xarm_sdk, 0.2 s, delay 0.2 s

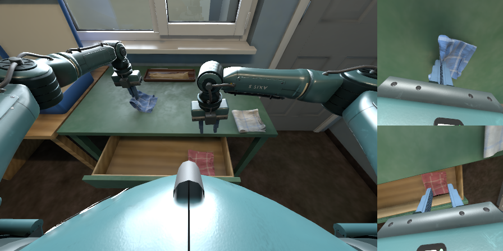R 415 -72 822, 0 -8 -100, 1 -100 8, 38. L 640 261 799, 1 -5 -100, 0 -100 5, 3. Base. Head 0 50. Camera 106 0 1208, 65 0 -76, 0 -100 0
right.set_servo_cartesian([414.8, -72.1, 821.8, 175.1, 0.0, 0.4])
right.set_gripper_position(294)
left.set_servo_cartesian([640.0, 261.3, 798.7, 176.9, -0.4, -0.3])
left.set_gripper_position(24)
base.move(0.0, 0.0, 0.0)
head.move(0.1, 49.8)

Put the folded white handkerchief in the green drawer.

right.set_servo_cartesian([457.5, -133.0, 825.7, 175.1, 0.0, 0.4])
left.set_servo_cartesian([638.9, 249.1, 836.2, 178.5, -0.5, 0.3])
left.set_gripper_position(40)
